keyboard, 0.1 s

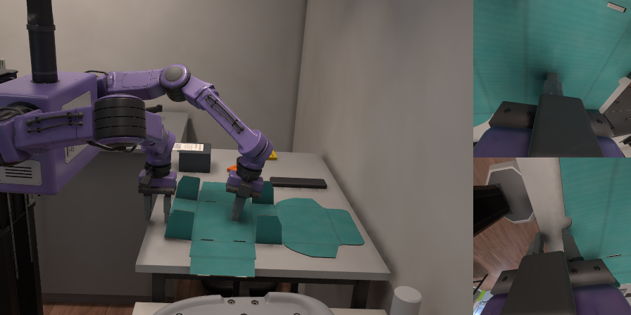R -183 583 1159, 0 100 0, 100 0 0, 39. L 30 588 1193, -20 98 0, -98 -20 -1, 0. Base. Camera 603, 2 33 94, 100 -6 0

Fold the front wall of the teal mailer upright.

R> d3 r8
